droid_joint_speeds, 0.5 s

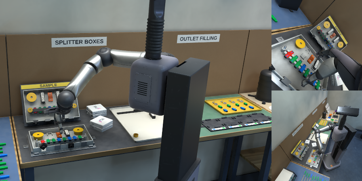R joints 91 -1 64 91 63 90 -43, 453 84 94, 0 0 -100, 77 -63 0, 81, tips 13 -10 103, 19 88 105, 5 85 106, -8 34 55. Torso joints 836. Base. Camera -512 1246 857, 42 -83 -36, -88 -47 6

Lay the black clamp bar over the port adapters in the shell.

[0.06, 0.30, -0.04, 0.38, -0.09, 0.01, 0.08, 0.26, 0.000, 0.033, 0.003, 0.000, -0.030, 0.003, 0.000, -0.027, 0.000, 0.000, 0.000, 0.000, -0.002, 0.000, 0.000, 0.000]
